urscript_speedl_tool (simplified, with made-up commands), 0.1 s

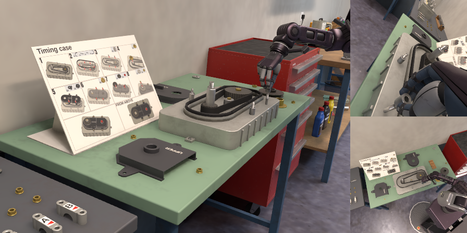R 347 326 1308, 0 100 0, -72 0 -69, 9, tips 13 28 104, 20 50 105, 5 50 105, -9 35 47, -18 35 43. Base. Camera 455, 2 33 94, 100 -7 0

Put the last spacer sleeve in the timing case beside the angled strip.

speedl(in_tool([0.002, -0.013, 0.025, 0.01, 0.07, -0.06]), a=5)
rq_move(255)
set_thumb([0.000, 0.000, 0.000])
set_index([0.000, 0.000, 0.000])
set_middle([0.000, 0.000, 0.000])
set_ring([0.000, 0.000, 0.000])
set_little([0.000, 0.000, 0.000])
set_base([0.000, 0.000, 0.00])
